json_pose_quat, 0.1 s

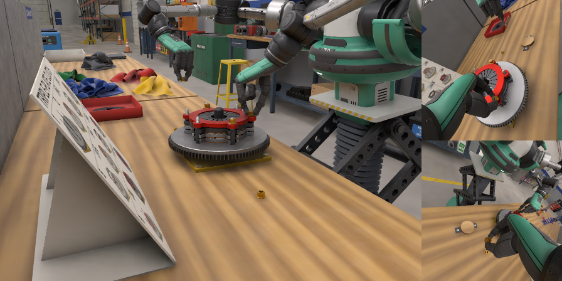R 451 -289 160, 0 1 -100, -64 76 1, 1, tips 16 36 124, 16 58 126, 6 46 62, -10 43 56, -22 42 51. L 376 44 119, -1 -1 -100, -71 70 0, 0, tips 16 -38 123, 15 -61 125, 6 -44 64, -10 -41 57, -22 -41 52. Base. Camera 796 821 342, -35 -88 -32, -93 37 -1
{"right": {"position": [0.451, -0.289, 0.160], "rotation": [0.001, -0.343, 0.939, 0.005], "gripper": 0.001, "thumb": [0.016, 0.036, 0.124], "index": [0.016, 0.058, 0.126], "middle": [0.006, 0.046, 0.062], "ring": [-0.010, 0.043, 0.056], "little": [-0.022, 0.042, 0.051]}, "left": {"position": [0.376, 0.044, 0.119], "rotation": [0.007, 0.387, -0.922, 0.000], "gripper": 0.000, "thumb": [0.016, -0.038, 0.123], "index": [0.015, -0.061, 0.125], "middle": [0.006, -0.044, 0.064], "ring": [-0.010, -0.041, 0.057], "little": [-0.022, -0.041, 0.052]}, "base": [0.000, 0.000, 0.000]}

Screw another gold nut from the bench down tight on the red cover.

{"right": {"position": [0.451, -0.289, 0.161], "gripper": 0.000, "thumb": [0.017, 0.050, 0.119], "index": [0.019, 0.043, 0.120], "ring": [-0.010, 0.043, 0.055], "little": [-0.021, 0.042, 0.051]}, "left": {"position": [0.377, 0.044, 0.121], "rotation": [0.006, 0.242, -0.970, 0.004], "thumb": [0.015, -0.047, 0.120], "index": [0.018, -0.046, 0.120], "middle": [0.006, -0.044, 0.063], "little": [-0.021, -0.041, 0.051]}}
